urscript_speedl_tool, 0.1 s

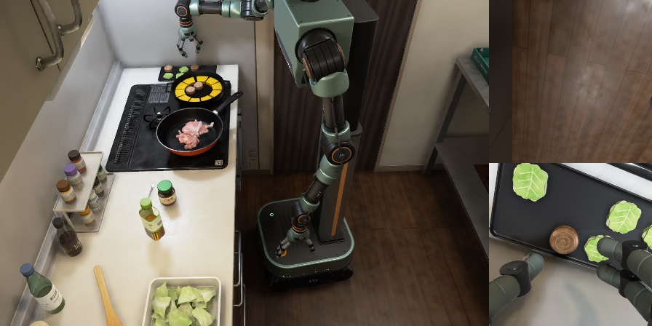R -310 1088 1830, 0 100 5, -93 2 -37, 42, tips 0 -30 146, 12 29 147, -12 29 146. L 140 1508 951, -8 99 -11, 99 9 13, 126, tips 0 75 145, 12 -74 147, -12 -74 147. Base. Camera 2063, -3 72 70, 100 5 0

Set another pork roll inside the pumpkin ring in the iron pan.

speedl(in_tool([-0.022, -0.012, 0.114, 0.04, -0.17, 0.99]), a=5) # right
rq_move(170) # right
set_thumb([0.000, 0.000, 0.000]) # right
set_index([0.000, 0.000, 0.000]) # right
set_middle([0.000, 0.000, 0.000]) # right
speedl(in_tool([0.000, 0.000, 0.000, 0.00, 0.00, 0.00]), a=5) # left
rq_move(0) # left
set_thumb([0.000, 0.000, 0.000]) # left
set_index([0.000, 0.000, 0.000]) # left
set_middle([0.000, 0.000, 0.000]) # left
set_base([0.000, 0.000, 0.00])
